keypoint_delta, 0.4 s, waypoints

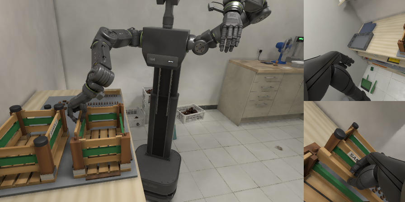R -264 375 590, -1 100 3, -97 0 -25, 4, tips 13 31 105, 20 48 105, 5 48 105, -8 36 47, -19 35 43. L 257 71 646, 0 100 0, 27 0 96, 81, tips 13 10 103, 18 -89 104, 3 -90 105, -11 -90 102, -24 -88 86. Base. Camera 570, 3 42 91, 100 -7 0

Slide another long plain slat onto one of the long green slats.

R500514501495501498504501500t501516494i499492497m500492496r500499501l500500500 L500500500500500501500500501 B500500500
